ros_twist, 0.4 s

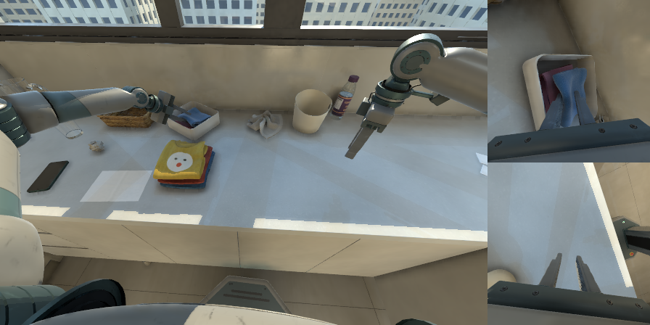R 547 -299 163, 0 0 -100, -87 50 0, 36. L 831 371 65, 63 -35 -69, 61 -33 72, 29. Base. Head 6 48. Camera 135 8 522, 67 7 -74, 10 -99 0

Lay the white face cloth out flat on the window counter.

right_twist: {linear: {x: 0.000, y: 0.000, z: 0.000}, angular: {x: 0.00, y: 0.00, z: 0.00}}
right_gripper: {position: 0.036}
left_twist: {linear: {x: 0.006, y: -0.005, z: 0.011}, angular: {x: 0.07, y: 0.12, z: 0.00}}
left_gripper: {position: 0.044}
cmd_vel: {linear: {x: 0.000, y: 0.000}, angular: {z: 0.000}}
head: {pan: 0.00, tilt: 0.00}
